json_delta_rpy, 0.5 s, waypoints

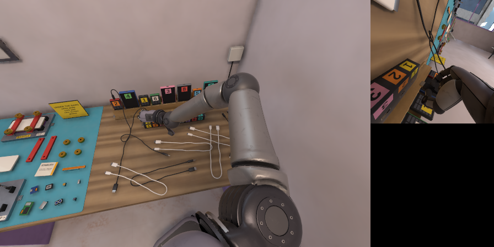R 625 -177 926, 83 -27 -49, 35 94 6, 5, tips 15 26 91, 15 50 92, 5 38 53, -9 36 47. Base. Head -35 52. Camera 112 -47 1482, 50 -36 -79, -58 -81 0

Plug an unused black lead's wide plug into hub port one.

{"arm": {"position": {"x": 8.6, "y": -2.5, "z": -7.6}, "rotation": {"roll": 0.6, "pitch": -1.8, "yaw": -0.2}, "grip": 0.00, "thumb": {"thumb_x": 0.0, "thumb_y": 5.0, "thumb_z": -2.0}, "index": {"index_x": 1.0, "index_y": -5.0, "index_z": -2.0}, "middle": {"middle_x": 0.0, "middle_y": 0.0, "middle_z": -0.1}, "ring": {"ring_x": 0.0, "ring_y": 0.1, "ring_z": 0.0}}, "base": {"forward": 0.0, "left": 0.1, "turn_left": 0.0}, "head": {"pan": 0.1, "tilt": 0.0}}
